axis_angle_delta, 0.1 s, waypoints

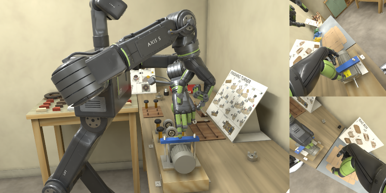R 386 -301 1169, -33 -10 -94, 90 27 -34, 26, tips 15 18 124, 15 75 126, 7 44 74, -10 40 66, -22 39 60. L 344 -139 1012, 1 0 -100, -25 97 -1, 53, tips 15 -5 126, 21 -91 127, 5 -55 110, -10 -40 66, -21 -39 59. Base. Camera 399 -996 1407, -20 94 -29, 98 19 -5

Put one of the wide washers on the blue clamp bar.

right position: 0.0 0.0 0.0; rotation: -1.00 -0.06 -0.05 0.1; gripper: 2.7; thumb: 0.0 0.0 0.0; index: 0.0 0.1 0.0; middle: 0.0 0.0 0.0; ring: 0.0 0.0 0.0; little: 0.1 0.1 -0.1
left position: 0.0 0.0 0.0; gripper: 7.1; thumb: 0.0 1.7 -0.3; index: -0.6 -1.5 -0.4; middle: 0.1 1.2 -3.5; ring: 0.0 0.0 0.0; little: 0.0 0.0 -0.1
base: 0.0 0.0 0.0
